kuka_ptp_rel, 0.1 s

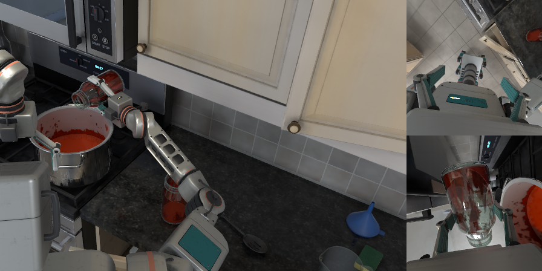R joints 76 33 -57 76 -115 25 -100, 854 -151 1264, 81 58 -3, 2 -7 -100, 95. L joints 144 10 -88 82 -88 134 -149, 343 11 1368, 0 0 -100, 0 -100 0, 144. Torso joints 310. Camera -500 -203 2115, 77 -20 -60, -18 -98 10

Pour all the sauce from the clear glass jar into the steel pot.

R: PTP_REL {A1 0.18, A2 0.05, A3 -0.46, A4 0.07, A5 -0.61, A6 -0.17, A7 -0.67}
R: GRIP(75.1)
